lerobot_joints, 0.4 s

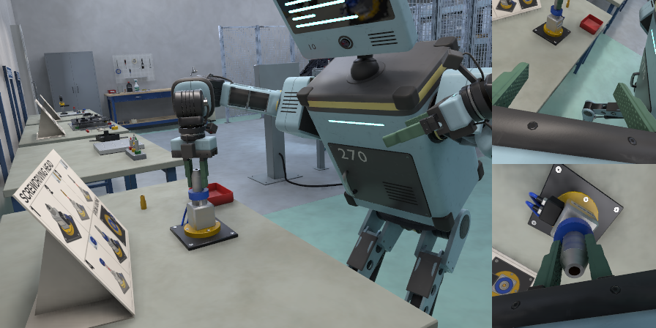R joints -38 132 73 104 -76 86 -161, 510 -251 147, 0 0 -100, -56 83 0, 29. L joints 53 56 21 137 -55 82 -11, 329 224 296, 15 -89 -42, -97 -21 9, 110. Torso joints 357. Base. Camera 1000 614 432, -59 -77 -24, -78 62 -7
{"right_j1.pos": -38.2, "right_j2.pos": 132.2, "right_j3.pos": 73.5, "right_j4.pos": 103.7, "right_j5.pos": -76.4, "right_j6.pos": 86.3, "right_j7.pos": -160.7, "right_grip.pos": 26, "left_j1.pos": 52.6, "left_j2.pos": 56.3, "left_j3.pos": 20.7, "left_j4.pos": 137.2, "left_j5.pos": -54.6, "left_j6.pos": 81.9, "left_j7.pos": -10.7, "left_grip.pos": 100, "t1.pos": 356.7, "forward.pos": 0.0, "left.pos": 0.0, "turn_left.pos": 0.0}

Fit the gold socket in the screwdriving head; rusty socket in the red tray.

{"right_j1.pos": -37.5, "right_j2.pos": 132.2, "right_j3.pos": 73.6, "right_j4.pos": 103.5, "right_j5.pos": -75.8, "right_j6.pos": 86.9, "right_j7.pos": -160.9, "right_grip.pos": 0, "left_j1.pos": 52.6, "left_j2.pos": 56.3, "left_j3.pos": 20.8, "left_j4.pos": 137.2, "left_j5.pos": -54.6, "left_j6.pos": 81.9, "left_j7.pos": -10.7, "left_grip.pos": 100, "t1.pos": 356.8, "forward.pos": 0.1, "left.pos": -0.2, "turn_left.pos": 0.0}
